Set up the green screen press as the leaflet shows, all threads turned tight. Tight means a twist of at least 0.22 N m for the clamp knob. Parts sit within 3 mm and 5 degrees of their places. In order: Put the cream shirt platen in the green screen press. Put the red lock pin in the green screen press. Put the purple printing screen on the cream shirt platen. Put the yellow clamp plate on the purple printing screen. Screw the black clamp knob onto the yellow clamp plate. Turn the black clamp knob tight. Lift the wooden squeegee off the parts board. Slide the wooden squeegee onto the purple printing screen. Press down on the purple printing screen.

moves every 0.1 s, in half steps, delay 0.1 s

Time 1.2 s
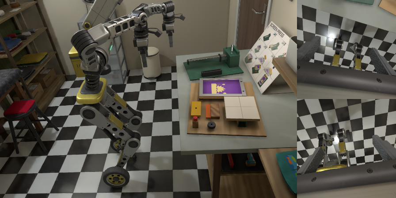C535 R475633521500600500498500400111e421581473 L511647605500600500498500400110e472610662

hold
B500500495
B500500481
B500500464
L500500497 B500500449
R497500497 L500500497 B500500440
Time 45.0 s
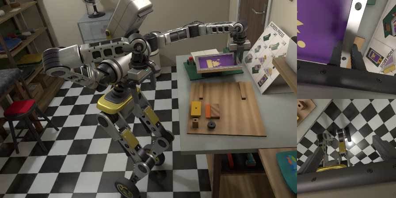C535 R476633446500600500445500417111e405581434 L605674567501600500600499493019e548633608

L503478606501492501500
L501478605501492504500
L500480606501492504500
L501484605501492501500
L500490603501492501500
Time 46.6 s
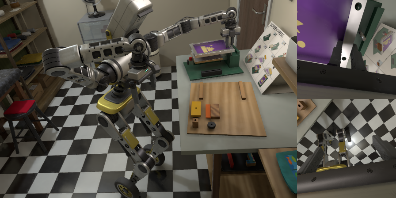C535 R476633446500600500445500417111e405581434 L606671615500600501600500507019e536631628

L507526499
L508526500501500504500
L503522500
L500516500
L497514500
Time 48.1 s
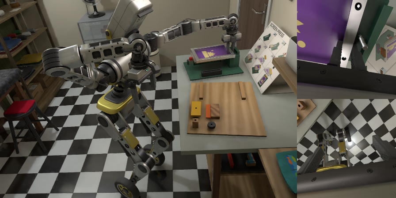C535 R476633446500600500445500417111e405581434 L608681615499600500600501507019e537634626

hold
hold
hold
hold
L503476500
L500454497
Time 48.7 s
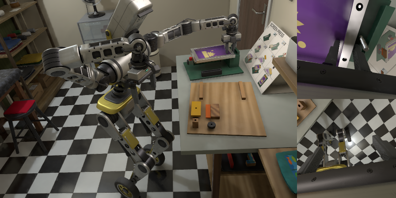C535 R476633446500600500445500417111e405581434 L607681615499600500600501507030e537634626

L493444487500502500500
L483446472500504500537
L466468445500506500500e484490515
L450492421500506500500
L443506414500506500500
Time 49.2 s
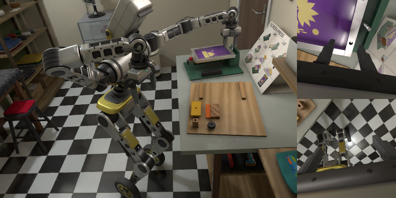C535 R476633446500600500445500417111e405580434 L603669608499600500600501504066e536631627

L442512410
L442512410499504501500
L442514410499506501500
L442514410
L442514410500504500500
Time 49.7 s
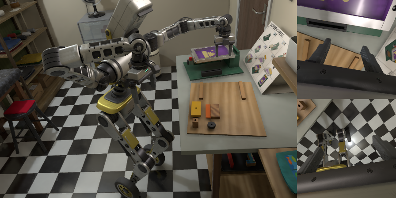C535 R476633446500600500445500417111e405580434 L587671584499600500600501499067e534632630

L444514410499506501500
L443516411499506501500e525500471
L443516411e528498466
L443514411500504500500e532502455
L443514411499504501500e532508449
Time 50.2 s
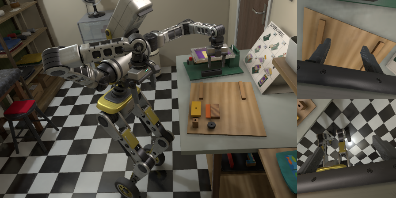C535 R476633446500600500445500417111e405580434 L571676559499600500600501495067e540633623

L443516411499504501500e534504442
L443516411500504500500
L443514411500506500500
L443516411499506501500
L444516413499504501500
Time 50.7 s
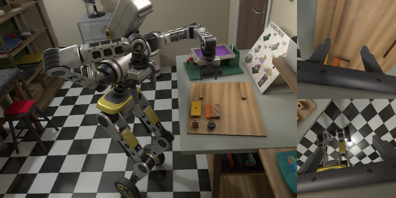C535 R476633446500600500445500417111e405581434 L555680534499600501600501490067e549634605

L444516413500504500500
L444516413499506499500
L444516413497506500500
L448514420499506501500
L460510439500506500500
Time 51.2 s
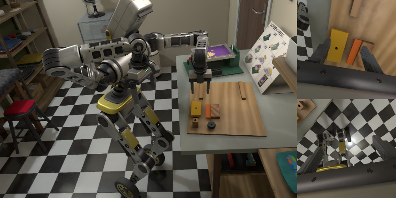C535 R476633446500600500445500417111e405581434 L540684510499600500599501485067e554637580

L473506459
L487504480
L497502494499502501500
L500500500
hold
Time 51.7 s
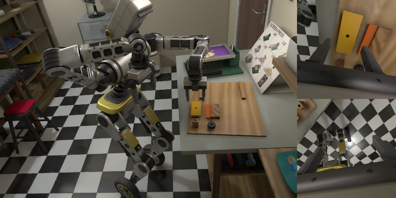C535 R476633446500600500445500417111e405581434 L533686500499600500598501482067e553638569

hold
hold
L503520500
L504542502500500497500
L504556504
L503558503
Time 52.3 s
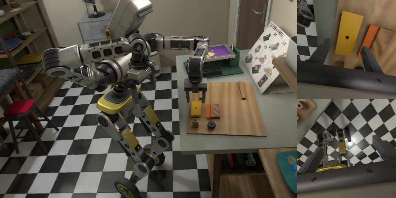C535 R476633446500600500445500417111e405581434 L534690500500600500598500482067e553641569

L501548501
L501534501
L500518500
hold
hold
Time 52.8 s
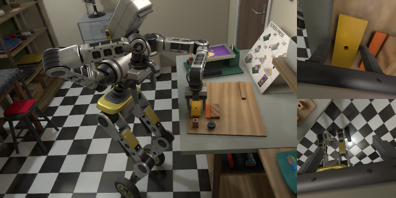C535 R476633446500600500445500417111e405581434 L534702500500600500598500482067e552646570

L500498500501500499460
L500498500501500499460
L500500500500500500460
L500500500500500500490
L500500500500500500490
L500500500500500500490
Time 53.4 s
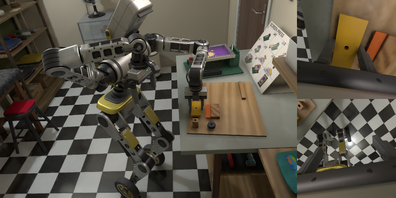C535 R476633446500600500445500417111e405581434 L534702500500600501598500482050e552646570

hold
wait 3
L500476500e503482500
L500454500e506470503
L500450500
L500458500
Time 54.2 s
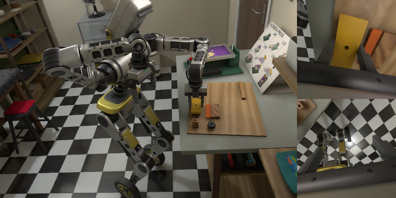C535 R476633446500600500445500417111e405581434 L534695500500600500598500482050e553642570

L500474500
hold
hold
hold
B504500505
B515500517
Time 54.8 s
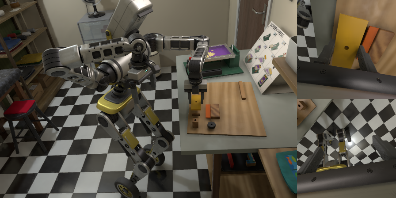C535 R476633446500600500445500417111e405581434 L534691501500600501598500482050e553640570

B531501534
R507502499 B544502549
L506502500 B551503557
B552503557
B546502551
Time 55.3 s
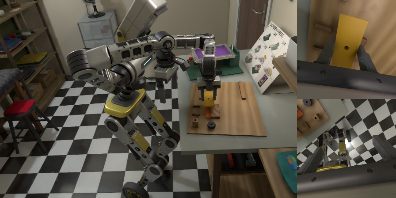C535 R505633443500600500457500410111e436581422 L554691506500600501600500496050e563640577

B534501538
B518500521
R494498500 L494496500
R493498498
hold
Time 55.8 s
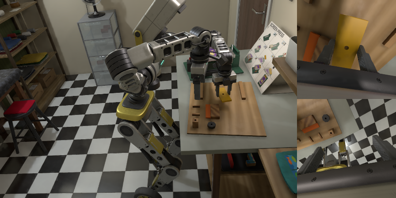C535 R530633444499600500469500405111e464581415 L571691512500600501600500508050e572640584

hold
hold
hold
L506492524
L515486552
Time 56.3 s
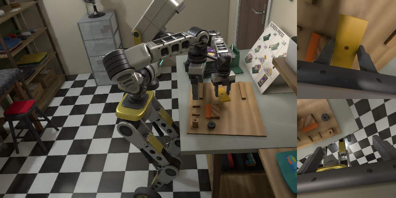C535 R528633444500600500468500405111e463581415 L570691512500600501600500508050e571640584

L521478576
L526474590
L527472597
L527474600
L530472600
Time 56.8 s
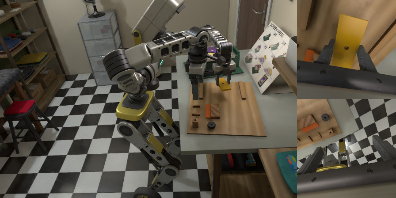C535 R528633444500600500468500405111e463581415 L576685533500600500600500508050e566637604

L528472599
L528472599
L528474599
L528474599
L527472600500502500500
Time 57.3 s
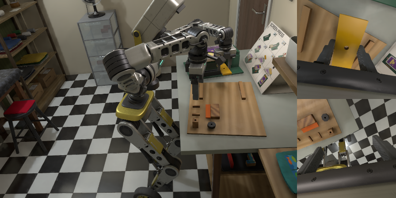C535 R528633444500600500468500405111e463581415 L584678561500600500600500508050e553634624

L528472599
L528474599
L530474600
L530474600
L527474600
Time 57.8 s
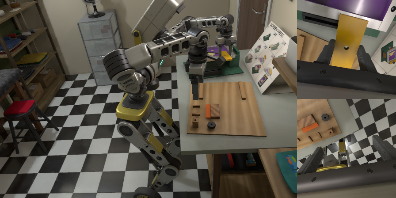C535 R528633444500600500468500405111e463581415 L592671588500600500600500507050e540632635

L527474597
L528476596
L526480590
L520488569
L512498546
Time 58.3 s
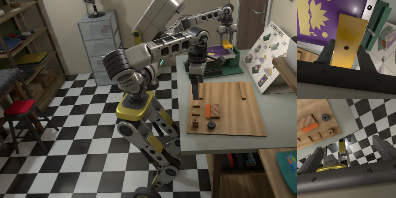C535 R528633444500600500468500405111e463581415 L600664615500600500600500507050e535631638

L506500521
hold
hold
hold
L516504499
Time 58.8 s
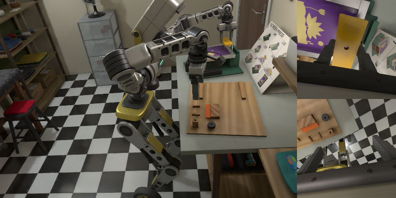C535 R528633444500600500468500405111e463581415 L602664622500600500600500507050e535631638

L534508499e526494481
L543510499e535492476
L544508500
L534512501
L521516499
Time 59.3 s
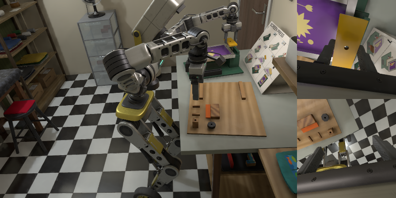C535 R528633444500600500468500405111e463581415 L610666622500600500600500507050e542630634

L508516500
L503514500
L500514500500502500500
L499516499
L499520499
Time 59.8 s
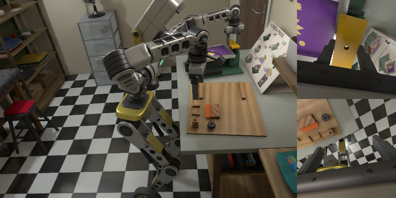C535 R528633444500600500468500405111e463581415 L613671622500600500600500506050e543631633

L499522499
L500522500
L500520500
L501512499
hold
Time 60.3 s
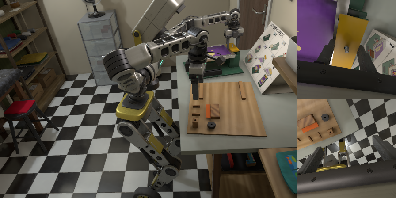C535 R528633444500600500468500405111e463581415 L613677622500600500600500506050e543632633

hold
L500504500500500500513
hold
hold
hold
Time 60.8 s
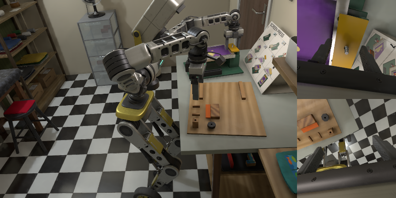C535 R528633444500600500468500405111e463581415 L613677622500600500600500506063e543633633

L500500500
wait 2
R495486488500508500500 L500476500
R488474473500516500500 L499454499500498500500
R475482447500526500500 L496446493500494500500
R462498423500532500500 L494450484500486500500
R453508410500534500500 L485468460500476500500
